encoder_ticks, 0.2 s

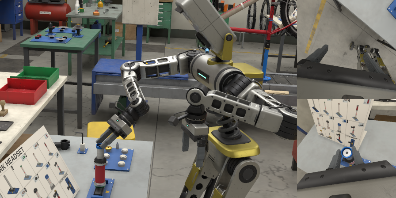R joints 80 15 -101 100 26 -73 -88, 529 27 938, 76 13 -64, 16 -99 0, 34. L joints 137 94 -124 126 -85 102 -146, 300 380 1032, 0 0 -100, 0 -100 0, 110. Torso joints 436. Base. Camera 856 1611 1662, -29 -90 -31, -96 29 5
2958,2216,896,3181,2347,1219,1042,34,3602,3118,639,3486,1083,3208,385,110,436,0,0,2048

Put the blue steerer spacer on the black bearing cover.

2937,2213,882,3167,2323,1232,1052,1,3602,3117,640,3486,1084,3208,385,110,436,0,0,2048
